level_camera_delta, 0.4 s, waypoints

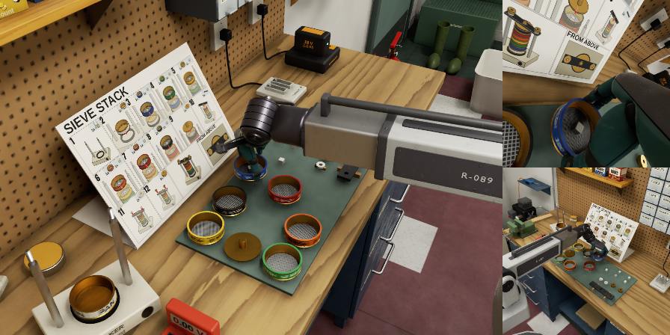R 0 729 888, 14 99 4, -30 0 95, 72, tips 15 2 122, 24 90 123, 6 89 123, -8 29 71, -16 31 62. Base. Camera 794, 0 64 77, 100 0 0

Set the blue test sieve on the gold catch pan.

R500491499500500500485t501520499i499488501m500491499r500499493l500500496
